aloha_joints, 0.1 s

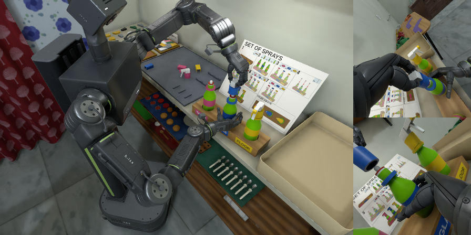R joints 49 25 -84 101 135 34 8, 518 115 925, 19 98 0, 98 -19 0, 81, tips 12 -11 103, 18 88 105, 3 90 105, -11 90 102, -23 86 87. L joints 117 48 -102 111 89 -59 33, 519 117 1081, 1 0 -100, -84 55 -1, 15, tips 13 -24 104, 21 -51 105, 6 -52 105, -9 -35 47, -18 -35 42. Torso joints 683. Base. Camera 449 -578 1569, -17 68 -71, 98 20 -4
[2.038, 0.843, -1.774, 1.936, 1.560, -1.037, 0.577, 0.19, 0.013, -0.024, 0.104, 0.021, -0.051, 0.105, 0.006, -0.052, 0.105, -0.009, -0.035, 0.047, -0.018, -0.035, 0.042, 0.854, 0.434, -1.459, 1.759, 2.352, 0.587, 0.137, 1.00, 0.012, -0.011, 0.103, 0.018, 0.088, 0.105, 0.003, 0.090, 0.105, -0.011, 0.090, 0.102, -0.023, 0.086, 0.087, 0.683, 0.000, 0.000, 0.000]

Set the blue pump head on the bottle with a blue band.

[2.026, 0.836, -1.781, 1.932, 1.545, -1.032, 0.579, 0.01, 0.016, -0.048, 0.095, 0.018, -0.039, 0.101, 0.005, -0.042, 0.100, -0.009, -0.036, 0.047, -0.018, -0.036, 0.042, 0.854, 0.434, -1.459, 1.759, 2.352, 0.587, 0.137, 1.00, 0.013, -0.012, 0.103, 0.018, 0.089, 0.105, 0.003, 0.090, 0.106, -0.010, 0.091, 0.102, -0.024, 0.088, 0.086, 0.683, 0.000, 0.000, 0.000]
